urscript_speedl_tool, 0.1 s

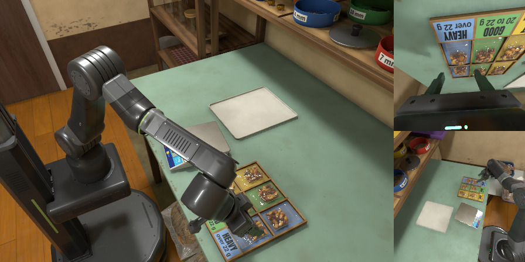R 103 691 396, 51 82 24, -42 0 91, 72. Base. Camera 781, -3 68 73, 100 5 0

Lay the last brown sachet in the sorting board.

speedl(in_tool([-0.019, -0.003, -0.194, 0.00, 0.00, 0.00]), a=5)
rq_move(88)
set_base([0.000, 0.000, 0.00])
